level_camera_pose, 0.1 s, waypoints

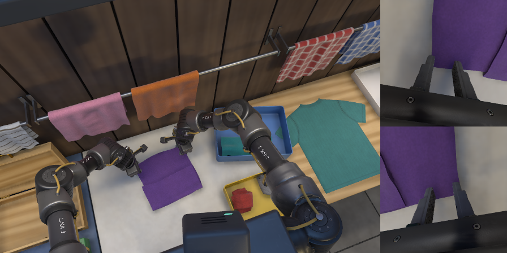R -42 1238 451, -14 99 -3, -41 -3 91, 30. L -232 1238 366, 14 98 10, 41 4 -91, 30. Camera 1284, 0 91 42, 100 0 0
R489809363486599497459497591030 L442810341514598510541504409030

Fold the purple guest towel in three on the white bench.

R490815364 L442815342
